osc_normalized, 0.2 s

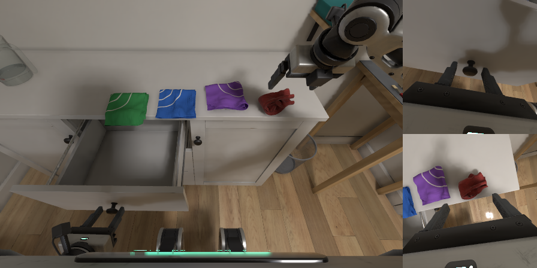R 476 -242 935, 43 -1 -91, -2 -100 0, 100. L 214 277 668, 82 -2 -57, -2 -100 0, 57. Base. Head 0 54. Camera 113 0 1216, 58 0 -81, 0 -100 0

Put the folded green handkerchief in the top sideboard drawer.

[0.000, 0.000, 0.000, 0.000, 0.000, 0.000, -0.81, -0.043, 0.005, 0.087, 0.000, -0.022, -0.001, -0.06, 0.000, 0.000, 0.000, 0.000, 0.000]
